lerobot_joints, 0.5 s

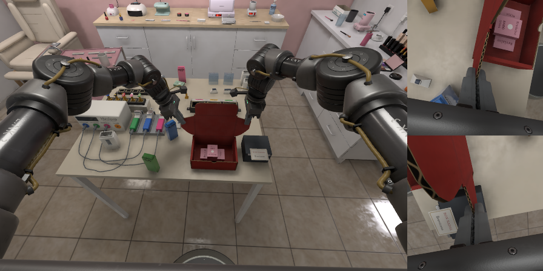R joints 91 8 -117 48 -68 21 -135, 664 -178 185, 0 5 -100, 100 -2 0, 2. L joints 89 11 -118 51 -45 34 -129, 671 106 175, -1 -44 -90, -100 2 0, 2. Torso joints 892. Base. Camera 127 1 742, 63 1 -78, 2 -100 0
{"right_j1.pos": 91.2, "right_j2.pos": 7.9, "right_j3.pos": -116.9, "right_j4.pos": 48.4, "right_j5.pos": -67.9, "right_j6.pos": 20.5, "right_j7.pos": -134.7, "right_grip.pos": 2, "left_j1.pos": 88.5, "left_j2.pos": 11.4, "left_j3.pos": -118.0, "left_j4.pos": 51.3, "left_j5.pos": -45.2, "left_j6.pos": 33.9, "left_j7.pos": -128.5, "left_grip.pos": 2, "t1.pos": 891.8, "forward.pos": 0.0, "left.pos": 0.0, "turn_left.pos": 0.0}

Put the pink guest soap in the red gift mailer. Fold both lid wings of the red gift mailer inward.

{"right_j1.pos": 90.8, "right_j2.pos": 9.3, "right_j3.pos": -114.0, "right_j4.pos": 51.0, "right_j5.pos": -69.0, "right_j6.pos": 17.3, "right_j7.pos": -127.3, "right_grip.pos": 3, "left_j1.pos": 88.0, "left_j2.pos": 15.0, "left_j3.pos": -113.6, "left_j4.pos": 58.6, "left_j5.pos": -45.7, "left_j6.pos": 25.6, "left_j7.pos": -121.7, "left_grip.pos": 3, "t1.pos": 891.8, "forward.pos": 0.0, "left.pos": 0.0, "turn_left.pos": 0.0}
